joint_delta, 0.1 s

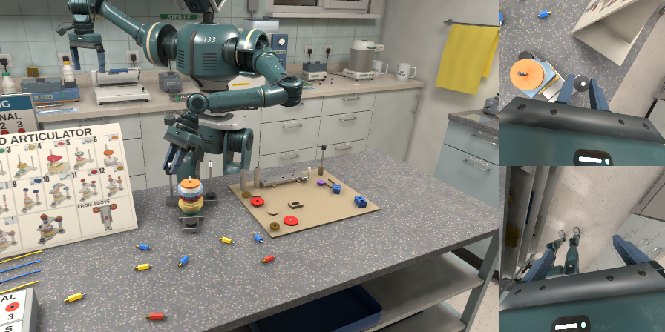R joints -23 123 37 114 -58 86 -140, 375 -300 342, 0 0 -100, 0 -100 0, 110. L joints 72 44 -82 96 -120 60 34, 577 174 125, 47 -18 -86, -37 -93 0, 28. Torso joints 502. Base. Camera 1385 765 600, -84 -35 -43, -40 92 3

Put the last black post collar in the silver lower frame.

R500500500500500500500500 L462490489478466462505472 B500500500
